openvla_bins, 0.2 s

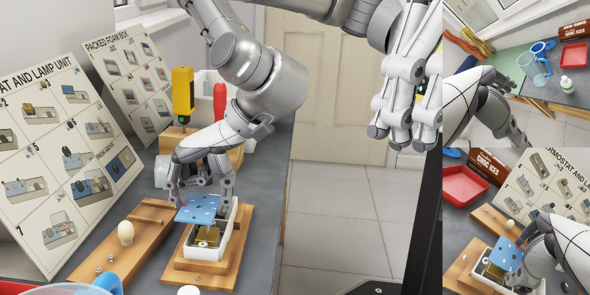R -35 91 715, -2 92 38, -97 -11 21, 35, tips 13 15 134, 17 83 136, 7 48 68, -12 46 60. L 169 -30 348, 0 93 38, 82 -22 52, 104, tips 9 10 133, 25 -112 135, 6 -113 135, -11 -113 131. Base. Camera 443, 0 -93 -38

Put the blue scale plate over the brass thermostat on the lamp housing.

134 135 124 128 125 126 49 128 128 128 128 128 128 128 128 128 128 128 128 128 128 128 128 128 128 255 128 128 128 128 128 128 128 128 128 128 128 128 128 128 128
